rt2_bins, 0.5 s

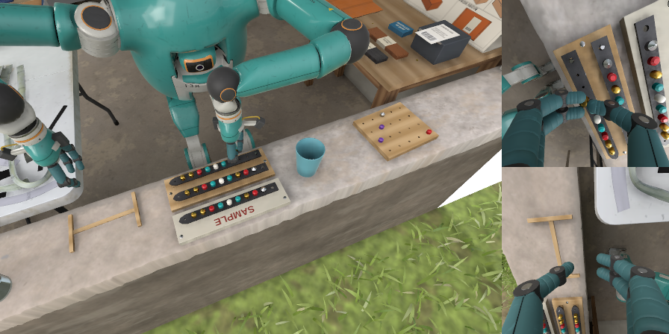R 381 -398 122, -1 1 -100, -100 0 1, 33, tips 0 -25 145, 12 24 146, -12 24 147. L 426 0 62, -1 1 -100, 91 -42 -1, 1, tips 0 11 130, 12 -8 131, -12 -8 132. Base. Camera 901 -101 679, -55 16 -82, 36 93 -5

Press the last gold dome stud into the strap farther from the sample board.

0 128 128 128 128 128 128 189 128 128 128 128 128 128 128 128 128 128 116 113 128 128 128 255 128 128 128 128 128 128 128 128 128 128 128 128
